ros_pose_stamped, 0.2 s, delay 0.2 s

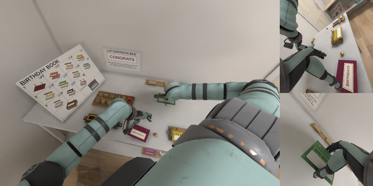R 315 -491 889, -2 -2 -100, 62 -79 1, 72, tips 12 -3 104, 18 81 105, 3 81 105. L 280 -257 904, 0 0 -100, 27 96 0, 81, tips 13 10 103, 18 -89 104, 3 -90 105. Base. Head -40 49. Camera 63 -54 1499, 49 -42 -76, -64 -77 1
right_pose: {position: {x: 0.3149, y: -0.4910, z: 0.8894}, orientation: {x: 0.945, y: 0.327, z: -0.010, w: 0.006}}
right_gripper: {position: 0.0716}
right_thumb: {thumb_x: 0.0124, thumb_y: -0.0032, thumb_z: 0.1043}
right_index: {index_x: 0.0180, index_y: 0.0808, index_z: 0.1050}
right_middle: {middle_x: 0.0034, middle_y: 0.0811, middle_z: 0.1049}
left_pose: {position: {x: 0.2802, y: -0.2567, z: 0.9041}, orientation: {x: -0.136, y: -0.991, z: -0.002, w: 0.002}}
left_gripper: {position: 0.0806}
left_thumb: {thumb_x: 0.0127, thumb_y: 0.0103, thumb_z: 0.1033}
left_index: {index_x: 0.0178, index_y: -0.0890, index_z: 0.1043}
left_middle: {middle_x: 0.0034, middle_y: -0.0895, middle_z: 0.1053}
base: {forward: 0.0000, left: 0.0000, turn_left: 0.000}
head: {pan: -0.698, tilt: 0.850}

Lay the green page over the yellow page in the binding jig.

right_pose: {position: {x: 0.2036, y: -0.4463, z: 0.8878}, orientation: {x: 0.945, y: 0.326, z: -0.013, w: 0.002}}
right_gripper: {position: 0.0570}
right_thumb: {thumb_x: 0.0125, thumb_y: 0.0027, thumb_z: 0.1050}
right_index: {index_x: 0.0180, index_y: 0.0780, index_z: 0.1054}
right_middle: {middle_x: 0.0034, middle_y: 0.0784, middle_z: 0.1050}
left_pose: {position: {x: 0.2798, y: -0.2570, z: 0.9042}, orientation: {x: -0.136, y: -0.991, z: -0.002, w: 0.001}}
base: {forward: 0.0001, left: 0.0001, turn_left: 0.000}
head: {pan: -0.697, tilt: 0.851}
